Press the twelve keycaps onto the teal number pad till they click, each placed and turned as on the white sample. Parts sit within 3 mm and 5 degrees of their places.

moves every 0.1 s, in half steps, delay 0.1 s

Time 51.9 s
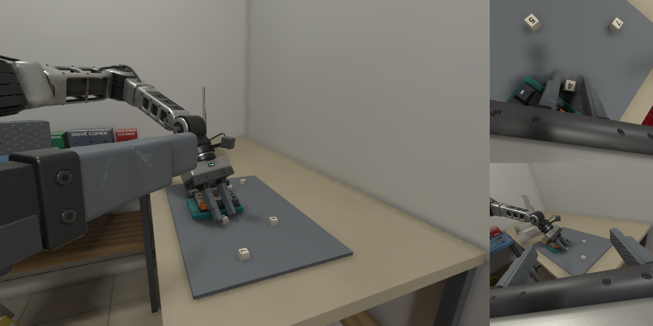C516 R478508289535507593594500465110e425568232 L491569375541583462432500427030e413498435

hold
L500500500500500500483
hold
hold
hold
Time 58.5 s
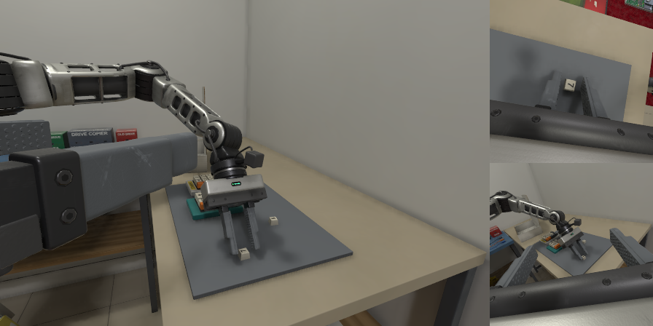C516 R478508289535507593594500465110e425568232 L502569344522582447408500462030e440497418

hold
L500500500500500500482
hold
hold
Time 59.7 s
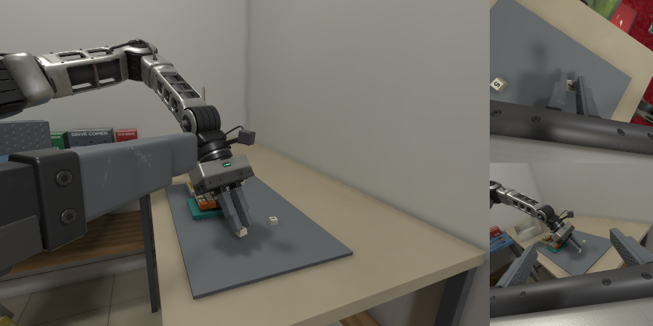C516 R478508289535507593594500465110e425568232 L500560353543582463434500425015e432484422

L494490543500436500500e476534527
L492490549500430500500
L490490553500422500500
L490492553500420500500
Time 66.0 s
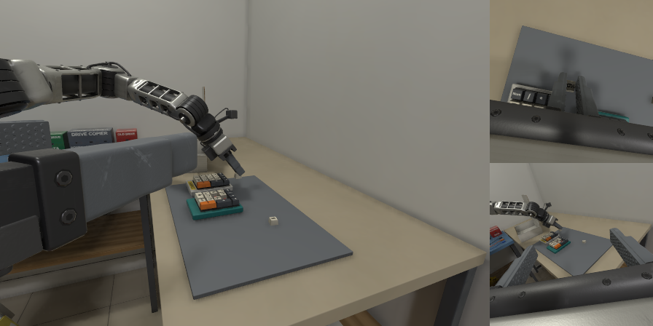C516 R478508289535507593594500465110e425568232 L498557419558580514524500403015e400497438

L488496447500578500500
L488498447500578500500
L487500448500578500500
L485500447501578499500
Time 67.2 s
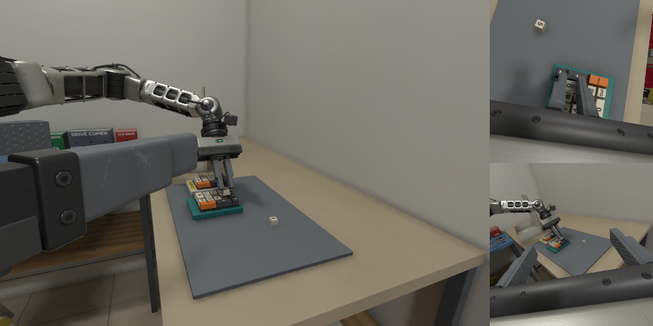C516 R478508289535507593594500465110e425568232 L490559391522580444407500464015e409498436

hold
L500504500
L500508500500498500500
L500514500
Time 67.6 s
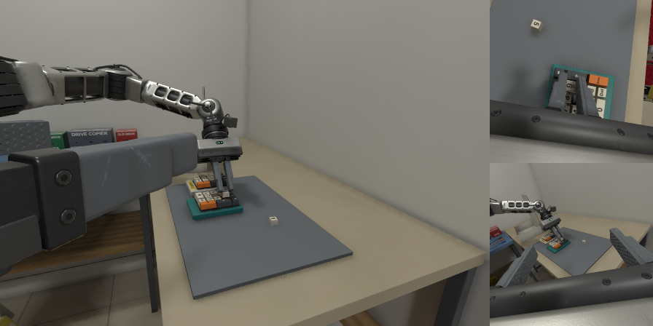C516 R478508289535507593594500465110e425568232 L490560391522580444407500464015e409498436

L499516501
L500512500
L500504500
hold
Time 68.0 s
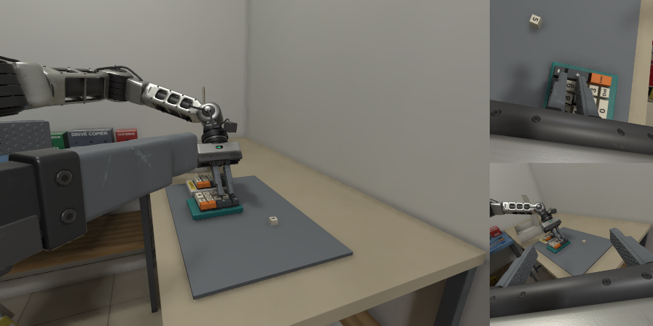C516 R478508289535507593594500465110e425568232 L490562391522580444407500464015e410499436

hold
L500500500500500500515
hold
hold
hold
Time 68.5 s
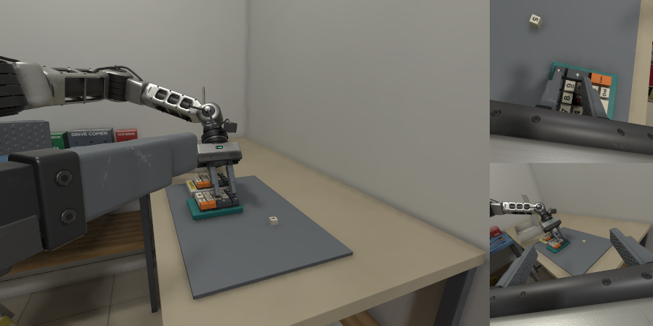C516 R478508289535507593594500465110e425568232 L490562391522580444407500464030e410499436

L512494492
L533482481500504500500
L562482464501510501500
L589494445501514501500
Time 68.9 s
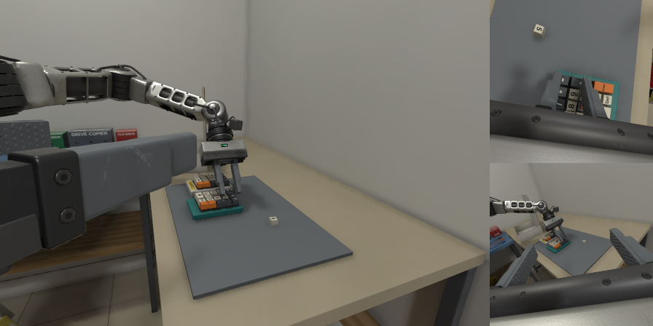C516 R478508289535507593594500465110e425568232 L497560387520580444406500467030e418498433

L600512439500514500500
L594526445501514499500
L571536459501510499500
L540540476
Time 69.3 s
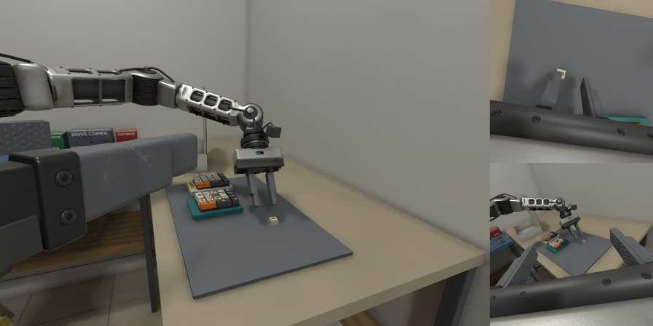C516 R478508289535507593594500465110e425568232 L516564375514581443403500477030e439502419

L515530492500502500500
L506514500
hold
hold
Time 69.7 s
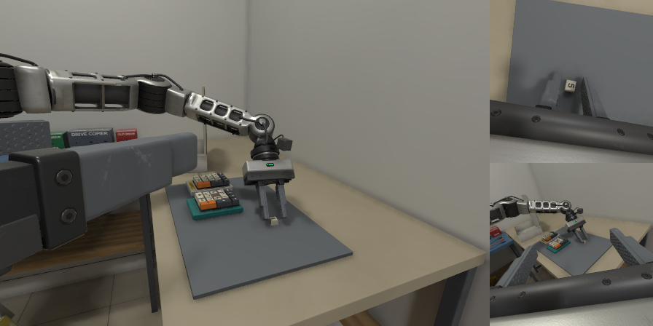C516 R478508289535507593594500465110e425568232 L518568374513581443403500478030e442504416

L499500501
L499500501500500500483
hold
L500500500
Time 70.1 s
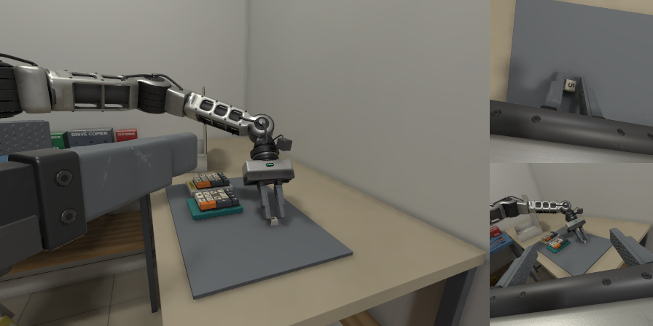C516 R478508289535507593594500465110e425568232 L518568374513581443403500478015e442504416

hold
L499490501501492499500
Re499500499 L495472503501480499500e476468524
L488464508500460500500
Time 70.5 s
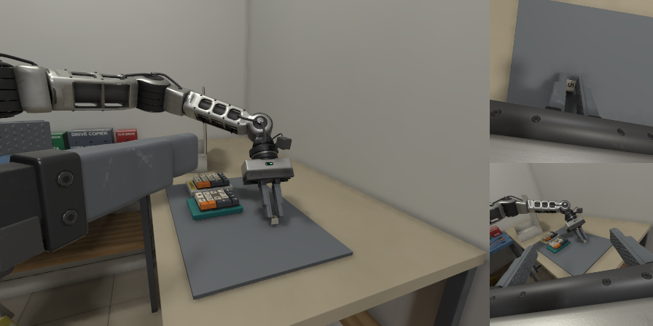C516 R478508289535507593594500465110e425568232 L517566374518581444404501471015e440501418

L482468514500440500500
L478476518500432500500
L478482515497434500500
L480488514497438500500e468438509
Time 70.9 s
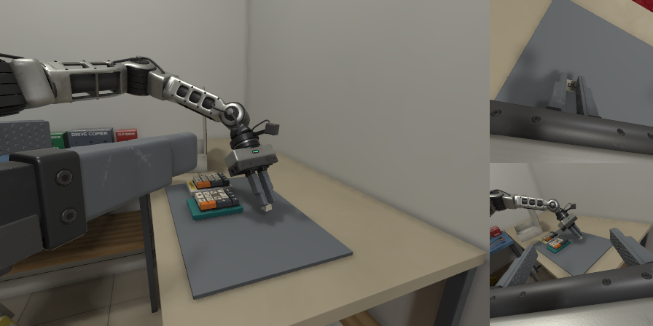C516 R478508289535507593594500465110e425568232 L513560378541581458428501431015e428491427

L482492514499444501500e484432494
L485494511499450501500e492448491
L485498511499454501500e491474498
L484498512500452500500e488502508
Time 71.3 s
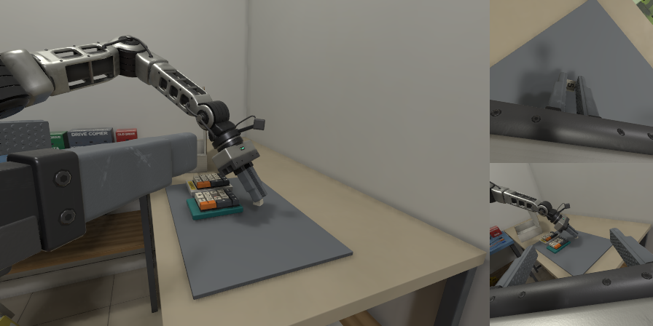C516 R478508289535507593594500465110e425567232 L510559380554581475458500409015e425480426

L481496515501444501500e485526516
L481494518500438500500e490542518
L479494521499432499500e499540510
L476496521499426499500e518524495
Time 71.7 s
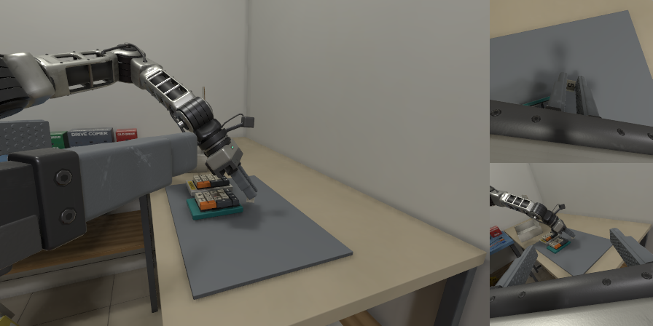C516 R478508289535507593594500465110e425568232 L504558385559581505509500400015e423487429

L473496521500422500500e532502483
L473496521500422500500e541492472
L470498522500424500500e543494469
L469498520500424500500e542498471
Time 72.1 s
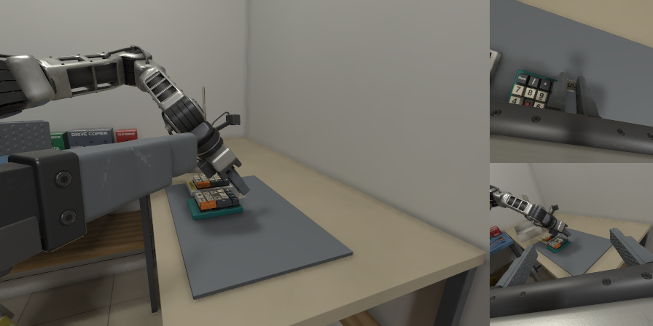C516 R478508289535507593594500465110e425568232 L499557388549581533556500417015e431487424

L469500520500424500500e541500469
L469500520500422500500e539498465
L469500520500422500500
L467500519500424500500
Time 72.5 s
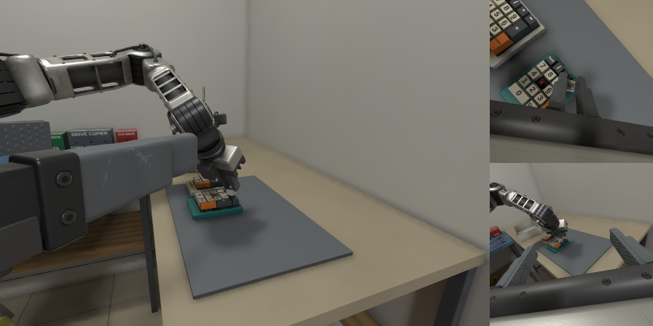C516 R478508289535507593594500465110e425568232 L492557393524581554592499461015e439487417

L466502518500424500500e525498474
L467504516500426500500
L472504513500434500500
L475508513500442500500
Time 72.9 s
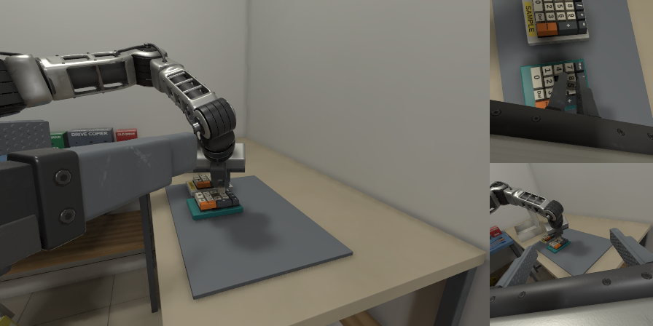C516 R478508289535507593594500465110e425568232 L485558396492581559599499514015e443489413

L482510508500458500500
L489510504500474500500
L493508502500488500500
hold
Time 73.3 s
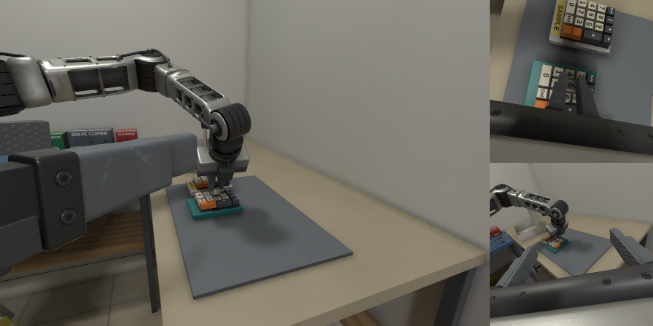C516 R478508289535507593594500465110e425568232 L482559398479581555593499536015e444491413

L500500500
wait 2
L500504500
L501508499
L501514499
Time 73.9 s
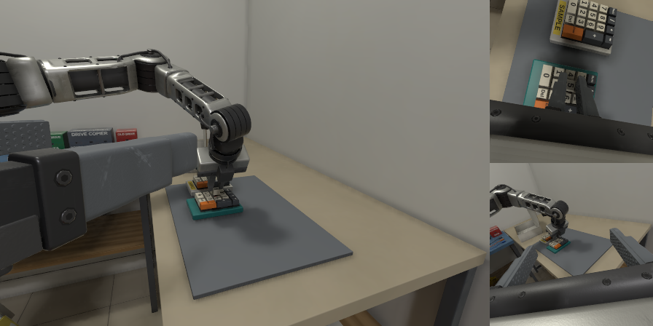C516 R478508289535507593594500465110e425568232 L482560398479581555593499536015e444491413

L500514500
L499510501
hold
L500500500
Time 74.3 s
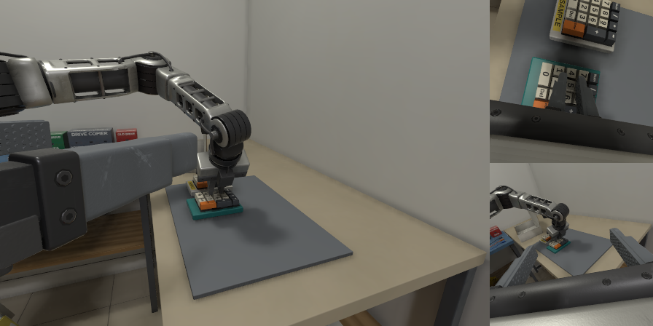C516 R478508289535507593594500465110e425568232 L482562398479581555593499536015e444492413

hold
L500498500500500500511
hold
L500500500
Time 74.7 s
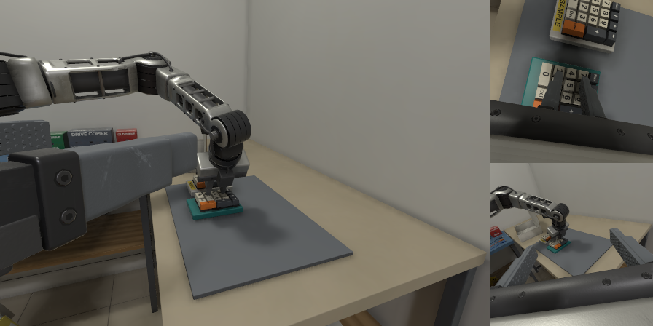C516 R478508289535507593594500465110e425568232 L482562398479581555593499536026e444492413

hold
L500498497500504500500
L498492490500518500500
L497484482497536500500
L495486472497558500500
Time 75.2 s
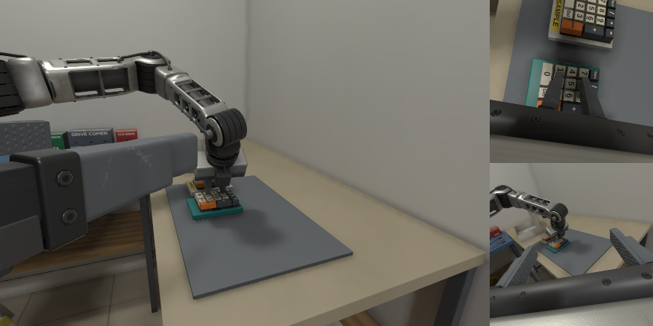C516 R478508289535507593594500465110e425568232 L482561395487581557597500523026e443491414

L496492465497570500500
L496498465497570500500e482482514
L497500468497562500500e484484512
L496502478496546502500
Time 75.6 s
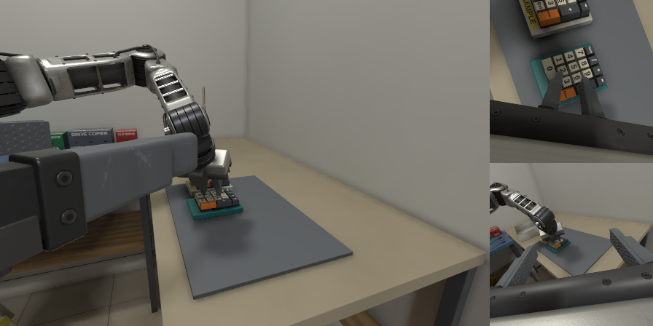C516 R478508289535507593594500465110e425568232 L481560388516582555596500472026e440487416

L498504485499528501500
L499504492500514500500
L500502497
hold
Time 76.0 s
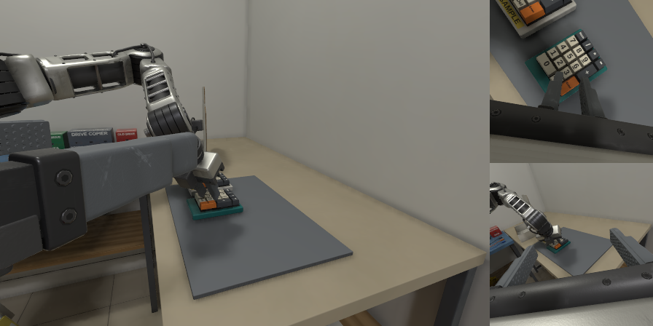C516 R478508289535507593594500465110e425568232 L481560386523583551591500459026e438487418

hold
L500506500500498500474
L500512500
L497522500
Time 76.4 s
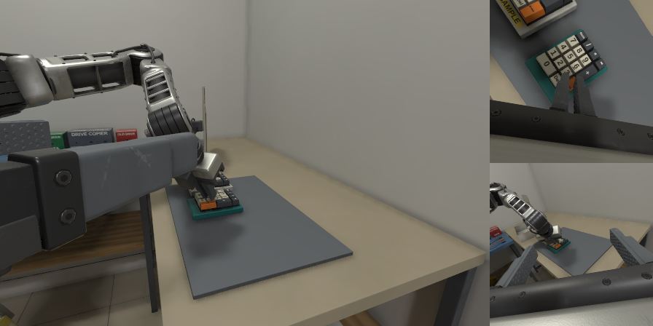C516 R478508289535507593594500465110e425568232 L481562386523583552592500460000e439488417

L494530500
L493532499
L490540499
L491536498
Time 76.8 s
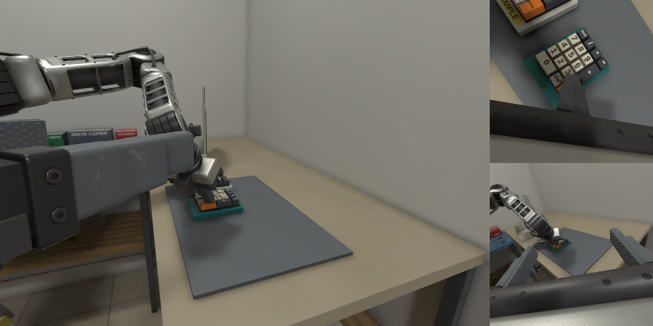C516 R478508289535507593594500465110e425568232 L481563386525581553592498460000e440489417

L493528499
L497510500
L499490504
L506484524e478488518
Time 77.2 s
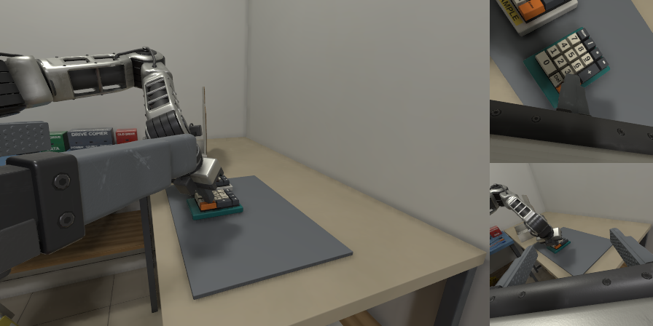C516 R478508289535507593594500465110e425568232 L481562386523582552592500460000e439489418

L514486542e472488523
L516500551e470496524
L514508550
L508510531
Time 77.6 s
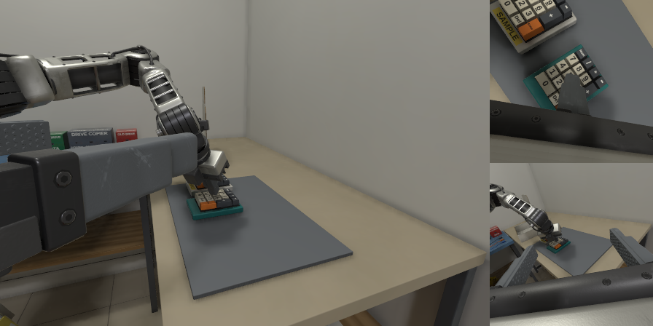C516 R478508289535507593594500465110e425568232 L484561396523583552592500460000e433488423

L501512508500502500500
L500508500500506500500
L500508500500510500500
L497514500499508501500
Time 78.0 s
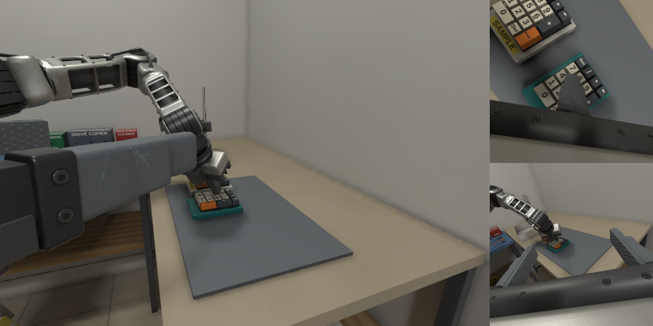C516 R478508289535507593594500465110e425568232 L484562398525582551590500456000e432489424

L496520499499504501500
L493532499
L491540498
L493536499
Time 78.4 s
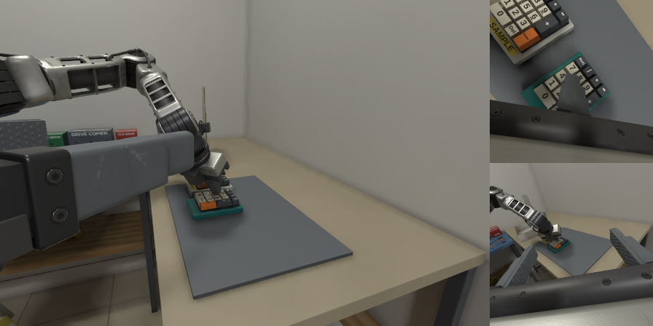C516 R478508289535507593594500465110e425568232 L484563398528581552589498455000e432489424

L494528500
L497508500
L504490498
L525488490497494503500
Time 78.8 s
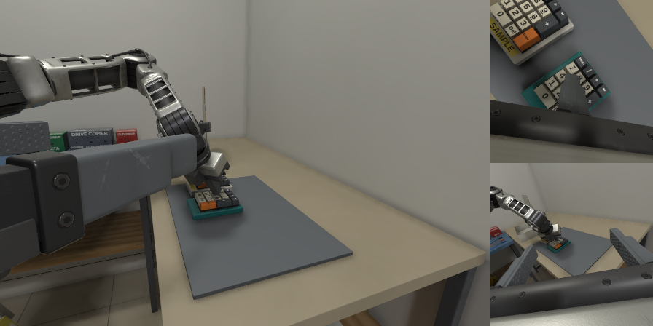C516 R478508289535507593594500465110e425568232 L485562397525583550590500455000e431489424

L543494482500488500500e542490465
L530516484
L507528493
L493532499
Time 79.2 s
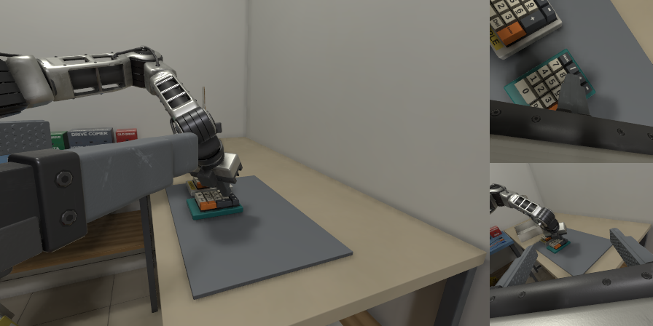C516 R478508289535507593594500465110e425568232 L490563395524582552592499460000e438489419

L492542501
L492536501496500504500
L494528500
L496510502
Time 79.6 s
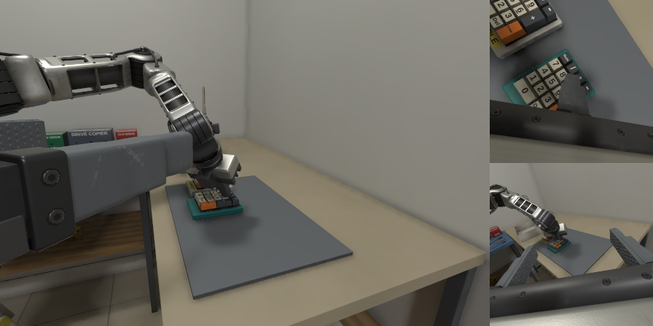C516 R478508289535507593594500465110e425568232 L490563395524581553592499460000e438489419

L499490501
L501486501
hold
L500498500
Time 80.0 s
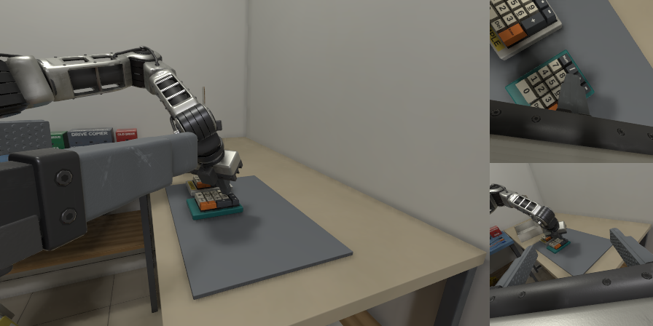C516 R478508289535507593594500465110e425568232 L490561395522583551592500460000e437488419

hold
L498500506
L486502533
L477506559
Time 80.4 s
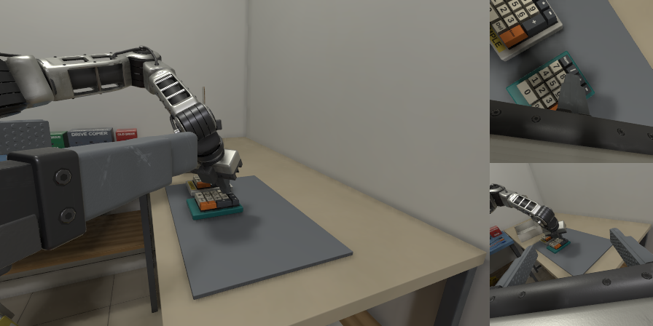C516 R478508289535507593594500465110e425568232 L489561398522583551592500460000e434489422

L479518545
L488528516e489504509
L493532499
L492540501
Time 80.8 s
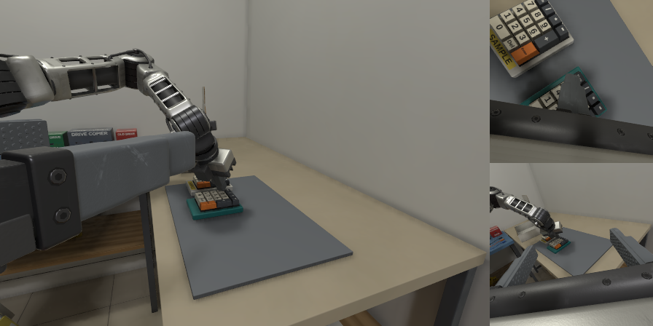C516 R478508289535507593594500465110e425568232 L487563403524582552592499460000e430489425

L492536501
L493528502
L496508502
L494490500
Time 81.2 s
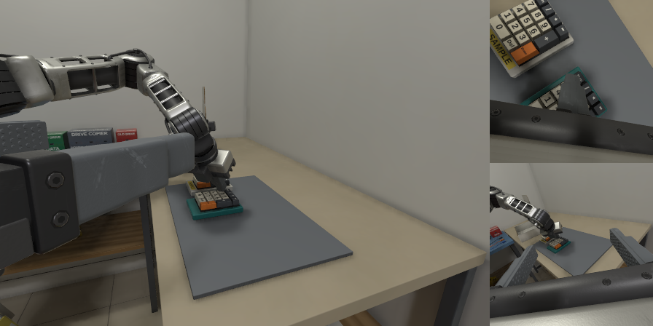C516 R478508289535507593594500465110e425568232 L487563404524582552592499460000e430489425

L477484487
L457486473
L445500465
L448508468
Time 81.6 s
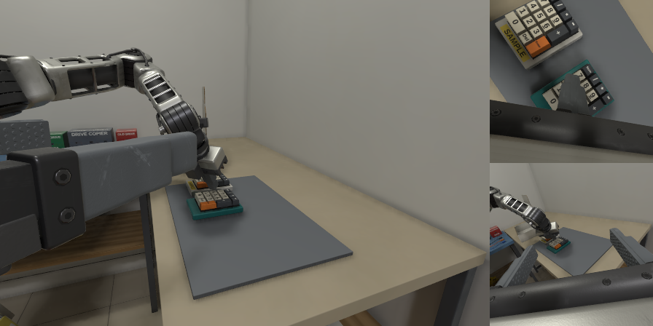C516 R478508289535507593594500465110e426568232 L478561399523583551592500460000e428489426

L465520479e507502495
L484530491
L494532498
L491540498e504524504
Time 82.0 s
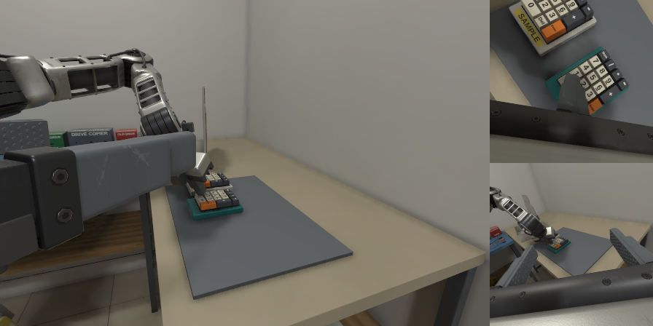C516 R478508289535507593594500465110e426568232 L474563396525581553592498460000e429489426

L491536498e500528506
L493528499e497522503
L496510499e492510506
L500490500
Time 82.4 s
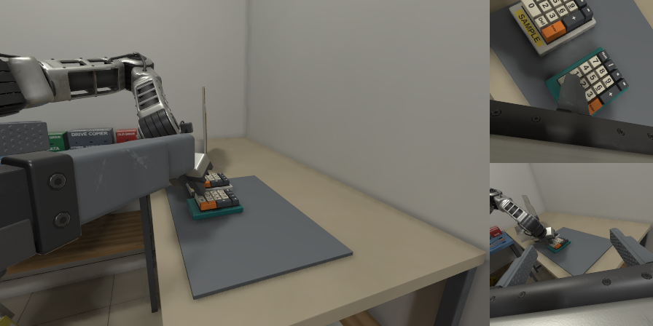C516 R478508289535507593594500465110e425568232 L474563396523582552592500460000e429492426

L500486500
hold
hold
hold
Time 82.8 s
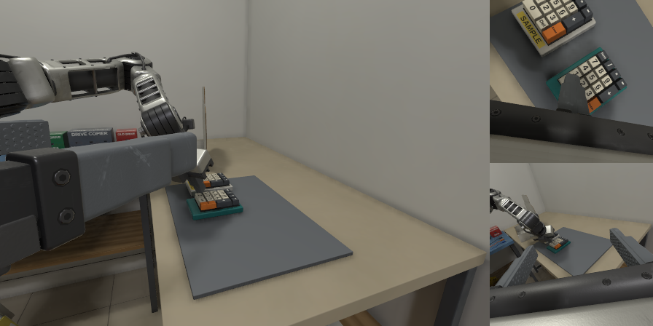C516 R478508289535507593594500465110e425568232 L474561396522583551592500460000e428491427

hold
L501478499500504500540
L502452494500512500540
L506430484501532499540
L510420477501550499540
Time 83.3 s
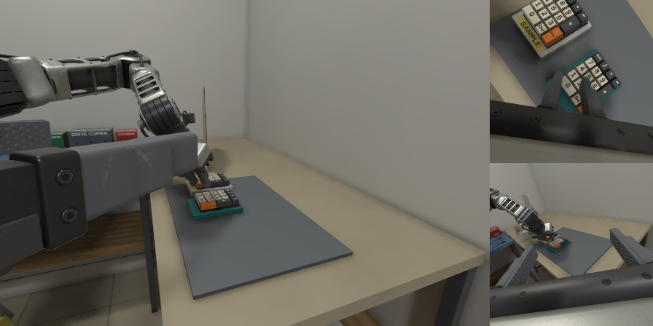C516 R478508289535507593594500465110e425568232 L475554395526583550589500454052e424488428

L511428472501556499540e457472515
L510444474503550500530e464478514
L507458483501536501500
L504470490500522500500
